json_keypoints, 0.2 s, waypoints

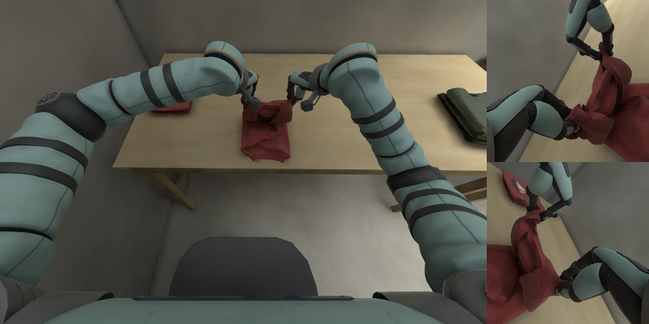R 569 -148 158, 22 -1 -98, 87 45 19, 1, tips 13 29 105, 18 42 106, 4 42 105. L 572 -17 159, 21 -1 -98, -87 46 -19, 0, tips 12 -31 104, 18 -41 105, 4 -41 104. Base. Head 0 50. Camera 160 -1 496, 49 0 -87, 0 -100 0
{"right": {"points": [542.9, -147.4, 275.5, 559.6, -152.8, 156.4, 577.7, -143.5, 160.3], "thumb": [12.9, 28.9, 105.1], "index": [17.8, 42.5, 105.6], "middle": [4.0, 41.9, 105.1]}, "left": {"points": [546.8, -15.9, 275.9, 563.1, -12.2, 156.7, 580.4, -21.4, 160.4], "thumb": [12.1, -30.7, 104.4], "index": [17.8, -41.4, 105.3], "middle": [4.3, -40.7, 104.5]}, "base": [0.0, 0.0, 0.000], "head": [0.000, 0.874]}

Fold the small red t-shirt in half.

{"right": {"points": [544.8, -147.2, 274.6, 561.6, -152.4, 155.4, 579.0, -143.4, 159.2], "thumb": [17.8, 66.4, 84.3], "index": [14.9, 18.6, 92.0], "middle": [4.3, 30.5, 98.4]}, "left": {"points": [548.7, -15.7, 275.0, 564.7, -12.1, 155.7, 582.0, -21.3, 159.4], "thumb": [17.5, -65.4, 83.9], "index": [14.8, -17.7, 91.0], "middle": [4.0, -30.1, 98.6]}, "base": [-32.7, 0.7, 0.000]}
